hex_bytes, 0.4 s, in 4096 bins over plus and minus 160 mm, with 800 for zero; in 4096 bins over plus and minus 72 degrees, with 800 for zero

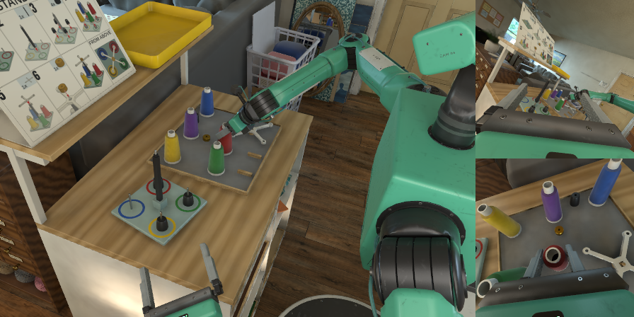R 5 778 1072, -56 76 32, 50 0 87, 45. L -75 616 427, -31 -20 93, 90 -36 23, 110. Base. Camera 865, 4 64 77, 100 -7 0

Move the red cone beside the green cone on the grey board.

7FF8008007FB80A7FB623800800800800800800000800800800
